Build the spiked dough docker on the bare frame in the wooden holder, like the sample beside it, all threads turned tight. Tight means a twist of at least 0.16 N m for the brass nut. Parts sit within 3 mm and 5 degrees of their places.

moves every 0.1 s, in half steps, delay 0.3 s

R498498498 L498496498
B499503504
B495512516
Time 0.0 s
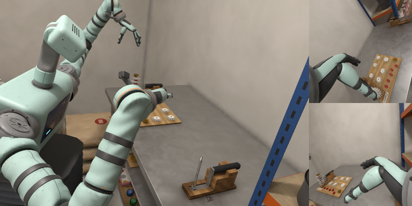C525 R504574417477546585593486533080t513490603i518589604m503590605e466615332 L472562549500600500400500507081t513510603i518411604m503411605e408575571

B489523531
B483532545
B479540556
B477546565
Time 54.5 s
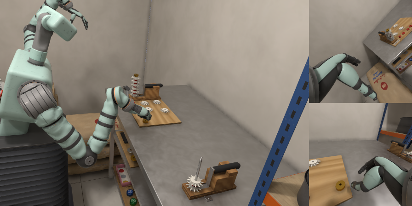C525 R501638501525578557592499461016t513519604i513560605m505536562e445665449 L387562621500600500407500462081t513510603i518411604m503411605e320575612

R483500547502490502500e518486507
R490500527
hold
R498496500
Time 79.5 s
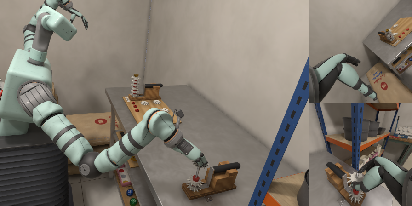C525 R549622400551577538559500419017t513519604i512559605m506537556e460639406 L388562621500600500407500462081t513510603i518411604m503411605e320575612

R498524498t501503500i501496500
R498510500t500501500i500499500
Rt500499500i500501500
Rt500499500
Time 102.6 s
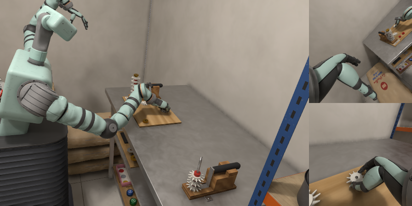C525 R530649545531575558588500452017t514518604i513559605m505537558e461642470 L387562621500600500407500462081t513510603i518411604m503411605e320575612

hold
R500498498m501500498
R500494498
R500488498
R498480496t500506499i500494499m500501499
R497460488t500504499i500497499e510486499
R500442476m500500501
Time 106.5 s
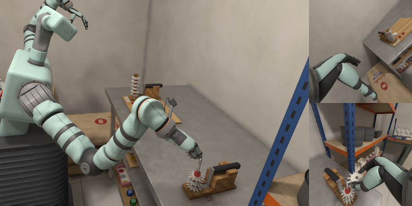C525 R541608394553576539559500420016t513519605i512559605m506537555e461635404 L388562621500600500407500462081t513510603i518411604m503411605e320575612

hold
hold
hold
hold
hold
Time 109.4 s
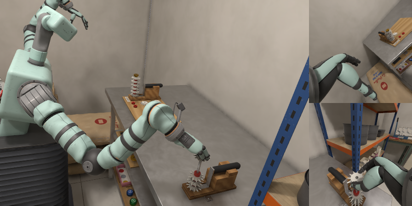C525 R549614400553576539559500419017t513519605i512559606m506537556e462637407 L388562621500600500407500462081t513510603i518411604m503411605e320575612

R498542500
R498544500
R498538500
R498528498
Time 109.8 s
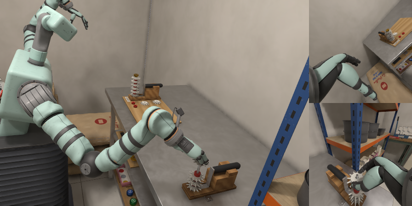C525 R549619400553576539559500419017t513519605i512559606m506537556e460639407 L388562621500600500407500462081t513510603i518411604m503411605e320575612

R498518498t501504499i501495499m500500501
R498506500t500501500i500498500
R498500500t500499500i500501500m500500499
Ri500502500m500500499
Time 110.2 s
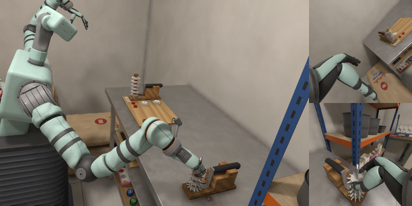C525 R549629400553576539559500419017t513519605i512559606m506537556e456645406 L388562621500600500407500462081t513510603i518411604m503411605e320575612

Rt500498500i500502500
Rt500497500i500503500
Rt500494500i500507500m500500501
Rt499493500i500508500m500499504
Rt499493500i500507500m500500505
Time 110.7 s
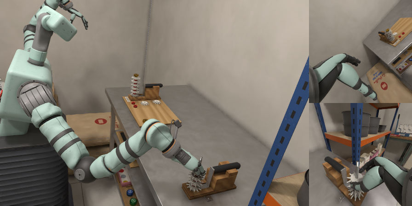C525 R549629400553576539559500419019t513517605i513561606m506537556e456645406 L387562621500600500407500462081t513510603i518411604m503411605e320575612

Rt500498500i500502500
Ri500499500m499500503
Rt500502500
hold
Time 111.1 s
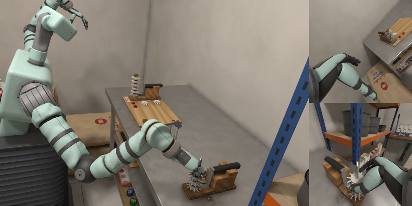C525 R549629400553576539559500419030t512510605i513569606m506537560e456645406 L388562621500600500407500462081t513510603i518411604m503411605e320575612

Ri500499500
hold
R496494498
R487478491e499492490
R473462486
R448456495
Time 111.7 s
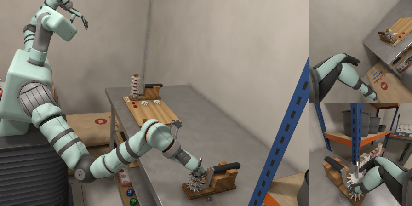C525 R549629400553576539559500419027t513512605i513567606m505536562e456645406 L388562621500600500407500462081t513510603i518411604m503411605e320575612

R429464515500498500500
R437482548500490500500
R455500577500482502500
R464510593500480502500
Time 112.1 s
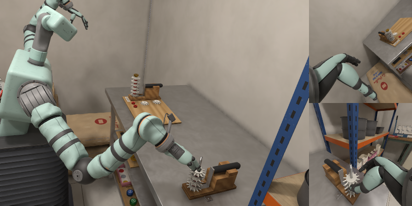C525 R539621400553575539560500420027t513512605i513567606m505536562e454646405 L387562620500600500407500462081t513510603i518411604m503411605e320575612

R464512599500482502500
R464512601500482502500
R464510601500482502500t500503500i500497500
R464510601500484502500t500505500i500495500
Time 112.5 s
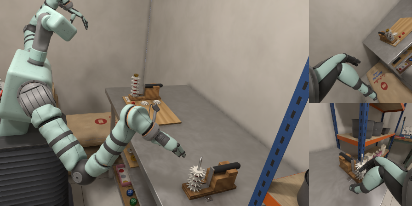C525 R531623416548576544568499427027t513512605i513567606m505536562e452651409 L388562621500600500407500462081t513510603i518411604m503411605e320575612

R464512601500484500500i500495500
R464512601502482500500t500505500i500495500
R464512599502482502500t500502499i500496499
R464510599500484502500t500507499i500492499m500500498
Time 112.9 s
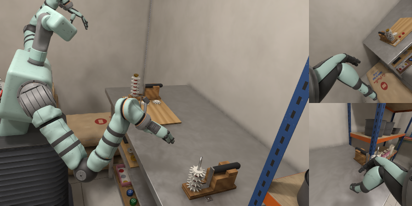C525 R522626441542576549577499436022t513515605i513563606m505536562e451657420 L388562621500600500407500462081t513510603i518411604m503411605e320575612

R464510599500484500500t500501500i500498500m500500501
R464510599500484500500t500504499i500495499m501500500e497510542
R464510597500484502500t500499500i500502500m500500501e497508542
R464510597502484502500i500502500e497506544
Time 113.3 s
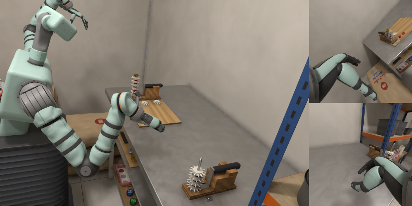C525 R515629463535577554584499446014t513520604i513557605m505536561e450661430 L388562621500600500407500462081t513510603i518411604m503411605e320575612

R466510596502484502500
R466512594500484500500
R464512595500482500500
R464510595500482502500e500496536
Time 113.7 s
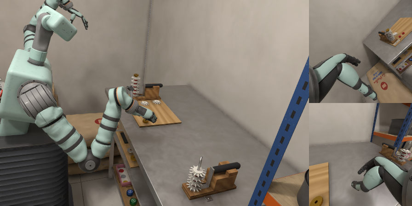C525 R507632486528577557590500456015t513520604i513559605m505536562e449662440 L387562621500600500407500462081t513510603i518411604m503411605e320575612

R466510594500484502500e504492536
R466510594502484500500e504492536
R466510596500484500500e504490538
R466510596500484500500e516480529
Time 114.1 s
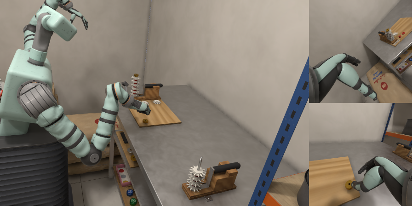C525 R499635507521578560595500467015t513520604i513559605m505536562e449662450 L387562621500600500407500462081t513510603i518411604m503411605e320575612

R466510592502484500500e525474520
R471508580502486502500e522476525
R474506570500488502500e514480527
R481504551500492500500e517478515
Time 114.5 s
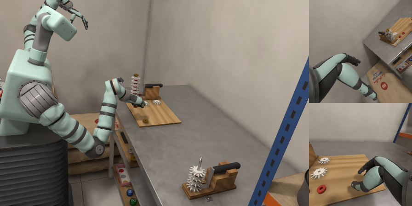C525 R491638529514578561598499479015t513520604i513559605m505536562e451658457 L387562621500600500407500462081t513510603i518411604m503411605e320575612

R488500531502494500500e522478501
R495498512e518486497
Re508494497
hold
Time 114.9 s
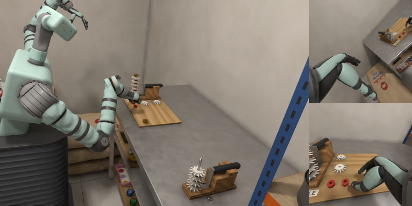C525 R487640542510578562599500485015t513520604i513559605m505536562e455654461 L387562621500600500407500462081t513510603i518411604m503411605e320575612

hold
hold
hold
hold
hold
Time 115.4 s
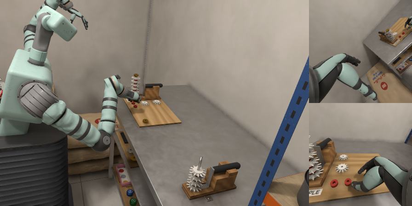C525 R487640542509578562599500486015t513520604i513559605m505536562e456653460 L387562621500600500407500462081t513510603i518411604m503411605e320575612

hold
R500496496
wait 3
R501510512
R504520528
R504522532
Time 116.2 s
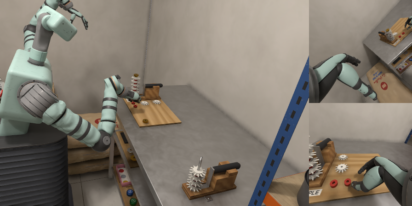C525 R487640542509578562599500486015t513520604i513559605m505536562e456653460 L387562621500600500407500462081t513510603i518411604m503411605e320575612

R502522526500500500500
R499520514
R500516506
R500516500
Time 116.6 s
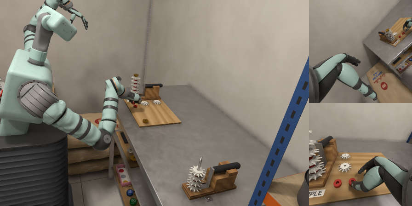C525 R488645548509578562599500485015t513520604i513559605m505536562e456652462 L387562621500600500407500462081t513510603i518411604m503411605e320575612

R498516498e503500490
hold
R500500498
hold
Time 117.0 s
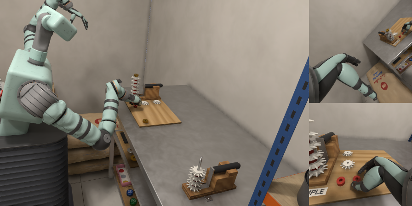C525 R488649550509578562599500485015t513520604i513559605m505536562e456653461 L387562621500600500407500462081t513510603i518411604m503411605e320575612

Rt500504500i500496500
hold
Ri500496500
Rt500503500i500496500
Rt499503500i500496500
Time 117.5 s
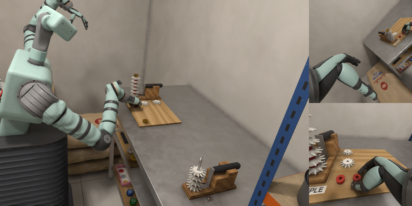C525 R488650550509578562599500485014t513521604i513558605m505536562e456653461 L387562621500600500407500462081t513510603i518411604m503411605e320575612

Rt499499500i499497500
Rt500503500i500496499
Rt500506499i501493498m500500498
Rt501507498m500500497
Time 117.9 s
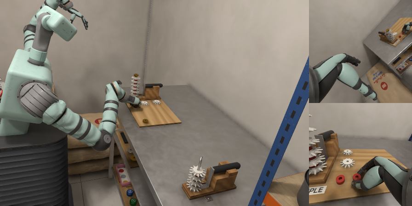C525 R488650550509578562599500485010t513523604i513555606m505536562e456653461 L387562621500600500407500462081t513510603i518411604m503411605e320575612

Rt500509498i501493498
Rt500507498i500494498m500500497
Rt500504499i500496499
Rm500500498
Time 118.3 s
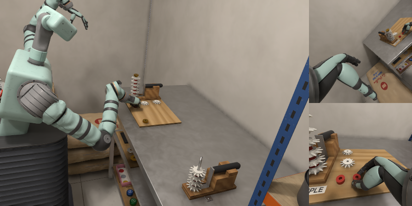C525 R488650550509578562599500485009t513523604i513553605m505536560e456653461 L387562621500600500407500462081t513510603i518411604m503411605e320575612

R498494498
R498490498
R500474494
R503450488
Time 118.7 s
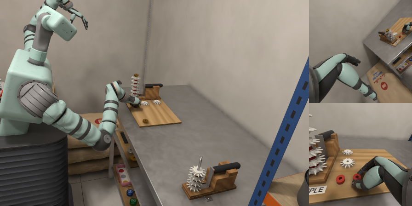C525 R488650550509578562599500485009t513524604i513554605m505536557e456653461 L387562621500600500407500462081t513510603i518411604m503411605e320575612

R510440465500504500500
R520450435500510500500e505500486
R527462414500514500500e504508470
R532470402500516500500e502512464
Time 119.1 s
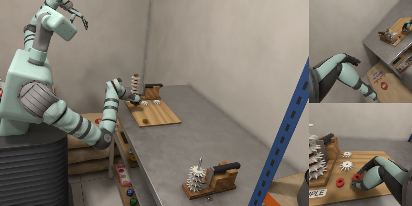C525 R489645549509578562599500486009t513524604i513554605m505536557e456652462 L388562621500600500407500462081t513510603i518411604m503411605e320575612

R532472400500518500500t500505499i501495499e500512462
R532474400500518500500t500506499i501494499m500501499
R531474398500516500500t500507498i501493498
R533476398498516498500t501508498m500501498e502506462
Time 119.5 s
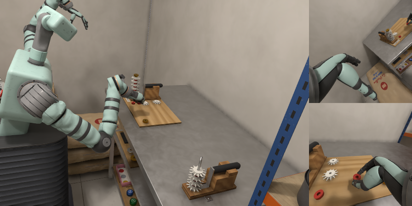C525 R495635529515578561597501475009t513524604i513554605m505536557e456654455 L388562621500600500407500462081t513510603i518411604m503411605e320575612

R533476398498516498500i501492498m500500498e504502462
R531476398500518500500e504500466
R532474400500518500500e504498468
R533474398498516500500e506496468
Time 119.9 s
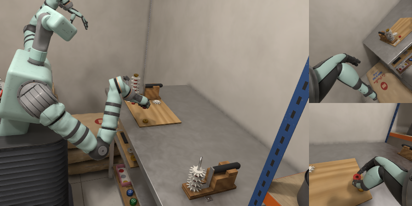C525 R503630507523578559593500464009t513524604i513554605m505538555e456656447 L387562621500600500407500462081t513510603i518411604m503411605e320575612

R531474398498516500500e508492465
R532474400500518500500e510490461
R534474400500518500500
R531474398498516500500
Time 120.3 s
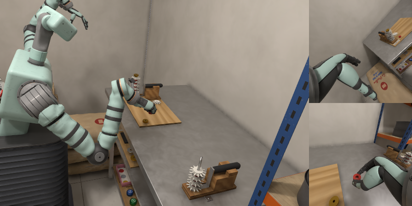C525 R510625485529578556588500453008t513524604i513553605m505537554e457656440 L387562621500600500407500462081t513510603i518411604m503411605e320575612

R531474398500516498500
R532476400500518498500
R532474400500518500500
R532474400498516500500
